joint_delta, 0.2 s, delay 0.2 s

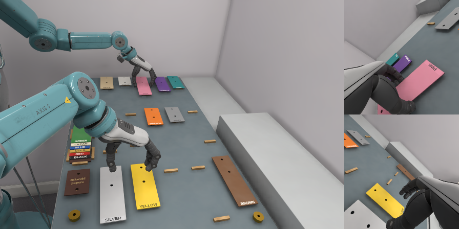R joints 56 52 -77 118 26 -70 73, 461 -207 104, 0 0 -100, 100 0 0, 65, tips 15 7 124, 21 87 125, 4 87 125. L joints 32 28 -10 67 32 -55 -4, 579 392 27, 0 0 -100, -100 0 0, 53, tips 16 -13 125, 21 -80 125, 4 -82 125. Torso joints 365. Base. Camera 413 -629 512, 26 81 -52, 97 -24 10

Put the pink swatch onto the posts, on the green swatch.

Rt500500500i500500501m500500500 L499504502516500486506484t500492500i500504499m500503500
